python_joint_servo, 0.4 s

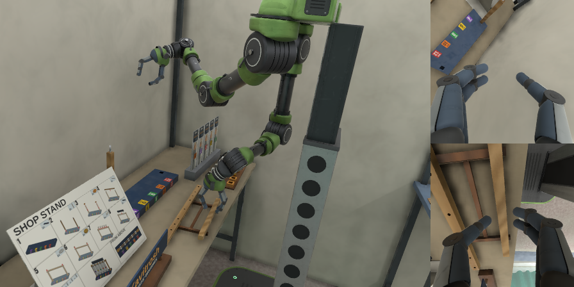R joints -73 -8 97 -38 -74 -108, 246 102 68, 0 0 -100, -99 -13 0, 37, tips 0 -27 145, 12 26 147, -12 26 147. L joints -42 52 67 -81 -98 -135, 661 -36 521, 25 60 -76, 66 47 58, 48, tips 0 33 146, 12 -32 146, -12 -32 147. Torso joints 692. Base. Camera -117 1211 794, 30 -88 -36, -93 -36 10
right.servo_j([-1.281, -0.136, 1.685, -0.660, -1.287, -1.884])
right.gripper.move(0.037)
right.move_thumb(0.000, -0.027, 0.145)
right.move_index(0.012, 0.026, 0.147)
right.move_middle(-0.012, 0.026, 0.147)
left.servo_j([-0.726, 0.914, 1.175, -1.410, -1.711, -2.358])
left.gripper.move(0.048)
left.move_thumb(0.000, 0.033, 0.146)
left.move_index(0.012, -0.032, 0.146)
left.move_middle(-0.012, -0.032, 0.147)
torso.move(0.692)
base.move(0.000, 0.000, 0.000)

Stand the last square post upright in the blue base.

right.servo_j([-1.270, -0.123, 1.616, -0.661, -1.241, -1.861])
right.move_thumb(0.000, -0.028, 0.145)
